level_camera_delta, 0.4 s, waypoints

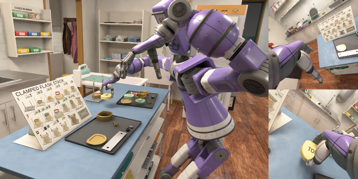R -185 438 1342, 0 100 0, -94 0 35, 71, tips 15 3 125, 23 89 125, 6 89 125, -10 43 56. L 30 129 624, 0 100 0, 100 0 -1, 96, tips 15 12 123, 21 -106 124, 4 -106 125, -13 -107 122. Base. Camera 536, 1 28 96, 100 -4 0

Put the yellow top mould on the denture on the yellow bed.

R487495615500499500485t502534496i499483499m500483498r500500500 L500500500500500500500
